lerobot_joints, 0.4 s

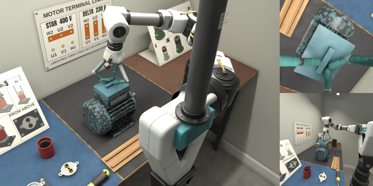R joints 96 44 -81 112 -89 97 -115, 465 -108 210, 11 2 -99, 99 4 11, 13, tips 0 -19 166, 6 8 165, -7 8 165. Torso joints 333. Base. Camera -266 443 947, 54 -54 -65, -67 -74 5
{"j1.pos": 96.4, "j2.pos": 44.1, "j3.pos": -80.8, "j4.pos": 111.9, "j5.pos": -89.0, "j6.pos": 96.7, "j7.pos": -114.9, "grip.pos": 8, "thumb_x.pos": 0.0, "thumb_y.pos": -18.9, "thumb_z.pos": 165.8, "index_x.pos": 6.3, "index_y.pos": 8.0, "index_z.pos": 164.8, "middle_x.pos": -6.7, "middle_y.pos": 7.9, "middle_z.pos": 165.3, "t1.pos": 332.7, "forward.pos": 0.0, "left.pos": 0.0, "turn_left.pos": 0.0}

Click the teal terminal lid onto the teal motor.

{"j1.pos": 101.6, "j2.pos": 47.5, "j3.pos": -76.2, "j4.pos": 114.9, "j5.pos": -85.1, "j6.pos": 96.0, "j7.pos": -114.4, "grip.pos": 32, "thumb_x.pos": 0.0, "thumb_y.pos": -37.8, "thumb_z.pos": 190.9, "index_x.pos": 30.0, "index_y.pos": 18.0, "index_z.pos": 181.1, "middle_x.pos": -29.9, "middle_y.pos": 18.4, "middle_z.pos": 181.0, "t1.pos": 331.3, "forward.pos": 0.0, "left.pos": -0.1, "turn_left.pos": 0.0}
